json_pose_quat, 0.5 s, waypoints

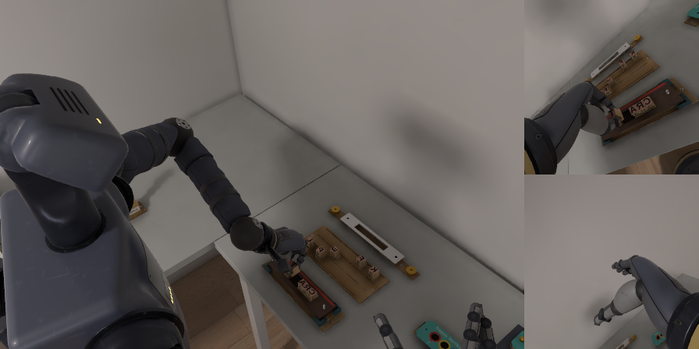R 418 -277 1305, 50 87 3, 85 -50 20, 96, tips 15 -12 123, 21 106 124, 4 106 125, -13 107 122, -28 104 102. L 422 165 897, -1 2 -100, -98 -20 1, 6, tips 16 -31 124, 16 -60 126, 6 -44 67, -10 -42 60, -22 -40 54. Camera 145 -516 1878, 24 70 -67, 90 -42 -12
{"right": {"position": [0.418, -0.277, 1.305], "rotation": [0.296, -0.565, -0.405, -0.655], "gripper": 0.096, "thumb": [0.015, -0.012, 0.123], "index": [0.021, 0.106, 0.124], "middle": [0.004, 0.106, 0.125], "ring": [-0.013, 0.107, 0.122], "little": [-0.028, 0.104, 0.102]}, "left": {"position": [0.422, 0.165, 0.897], "rotation": [0.005, -0.776, 0.631, 0.010], "gripper": 0.006, "thumb": [0.016, -0.031, 0.124], "index": [0.016, -0.060, 0.126], "middle": [0.006, -0.044, 0.067], "ring": [-0.010, -0.042, 0.060], "little": [-0.022, -0.040, 0.054]}}

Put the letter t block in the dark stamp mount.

{"left": {"position": [0.420, 0.163, 0.879], "rotation": [0.029, -0.764, 0.644, -0.007], "gripper": 0.000, "thumb": [0.016, -0.037, 0.123], "index": [0.016, -0.055, 0.124], "middle": [0.006, -0.044, 0.068], "little": [-0.021, -0.040, 0.054]}}
